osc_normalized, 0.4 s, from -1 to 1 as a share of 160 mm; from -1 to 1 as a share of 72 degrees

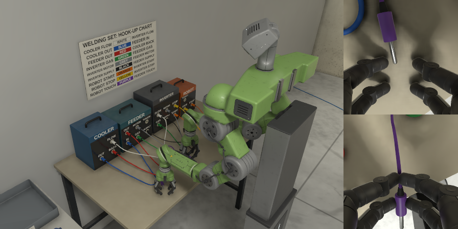R 387 -24 125, 0 0 -100, -47 -88 0, 0, tips 18 -7 144, 18 5 142, -18 12 145, -18 -13 146. L 381 179 15, 0 0 -100, -73 -68 0, 29, tips 18 21 147, 18 -23 146, -18 -21 146, -18 21 146. Base. Camera -419 1025 1227, 56 -63 -53, -74 -67 1

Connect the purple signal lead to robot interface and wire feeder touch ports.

[-0.002, 0.000, 0.001, 0.000, 0.000, 0.000, 1.00, 0.000, 0.000, 0.000, 0.000, 0.000, 0.000, 0.000, 0.000, 0.000, 0.000, 0.000, 0.000, -0.002, -0.003, 0.036, 0.000, 0.000, 0.000, 0.56, 0.000, 0.000, 0.000, 0.000, 0.006, 0.000, 0.000, 0.000, 0.000, 0.000, 0.000, 0.000, 0.000, 0.000, 0.000]
